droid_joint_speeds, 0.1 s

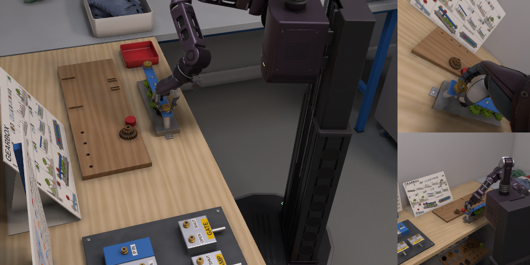R joints 101 12 -120 123 -132 76 -60, 421 39 101, 0 0 -100, 100 6 0, 22, tips 11 21 104, 21 56 106, 6 56 105, -8 36 47, -18 35 43. Torso joints 704. Base. Camera 362 1374 1131, -3 -76 -65, -100 1 3

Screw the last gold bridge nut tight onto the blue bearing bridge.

[0.17, -0.03, -0.08, 0.05, 0.09, -0.11, 0.08, 0.71, -0.016, -0.048, 0.006, 0.006, 0.032, 0.006, 0.000, 0.032, 0.007, 0.000, 0.000, 0.000, 0.000, 0.000, 0.000, -0.010, 0.000, 0.000, 0.00]
